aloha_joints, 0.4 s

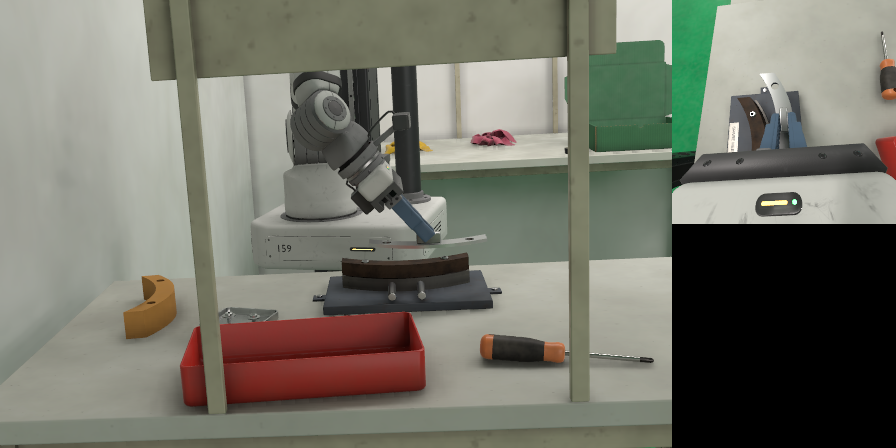R joints -20 27 116 56 50 53, 461 294 965, -18 62 -77, 97 26 -2, 11. Torso joints 498. Camera 1737 568 1255, -93 -30 -21, -29 95 -6
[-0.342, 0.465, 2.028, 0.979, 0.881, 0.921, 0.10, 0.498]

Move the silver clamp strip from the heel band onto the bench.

[-0.428, 0.630, 1.741, 0.938, 0.906, 1.091, 0.00, 0.498]
